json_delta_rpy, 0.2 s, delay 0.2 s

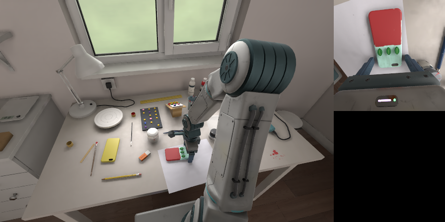R 393 -52 763, 0 0 -100, 100 -8 0, 89. Base. Head -11 42. Camera 5 134 1422, 72 -14 -67, -20 -98 0

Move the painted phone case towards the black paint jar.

{"arm": {"position": {"x": -0.3, "y": 0.1, "z": 0.1}, "grip": 0.80}}
